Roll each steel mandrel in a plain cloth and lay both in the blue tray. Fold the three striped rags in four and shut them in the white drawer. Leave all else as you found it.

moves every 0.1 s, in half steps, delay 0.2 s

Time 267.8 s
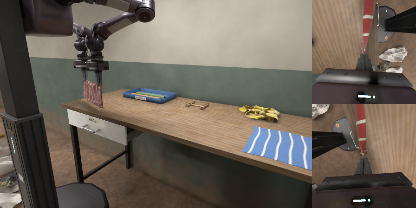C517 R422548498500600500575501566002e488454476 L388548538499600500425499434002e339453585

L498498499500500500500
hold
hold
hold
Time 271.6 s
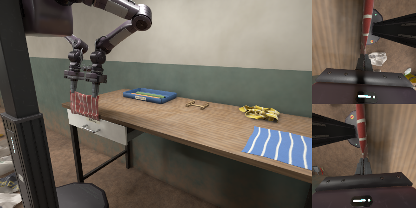C517 R417564495488598483556521580002e484463478 L374564525488598483444480420002e335464583

R521498523501504498500e503488503 L529498531500504500500
R521498523500504500500e504488501 L528498533501504498500
R523500524500506500500e504488500 L526498532500506500500
R522500521500506500500 L527500530500506500500
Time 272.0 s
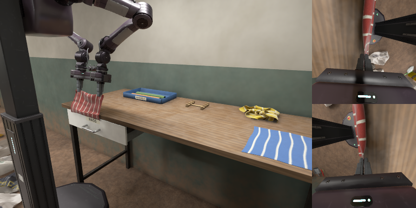C517 R422564501488598483559521578002e485461478 L381564532488598484441480422002e337462583

R522500521500506500500 L529500531500506500500
R522502521500506500500 L529502531500506500500
R522506521500506500500 L528506528500506500500e525492497
R520510521500506500500 L528512526500506500500
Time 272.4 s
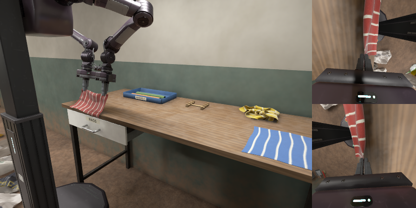C517 R427564506487598484563521575002e486459478 L387564539487598484437479425002e341460583

R521514519499506502500 L528514526500506500500
R521516517499504502500 L527514525499504502500
R521516517499506502500 L527516525499504502500
R519516516499506502500 L527516524500506500500
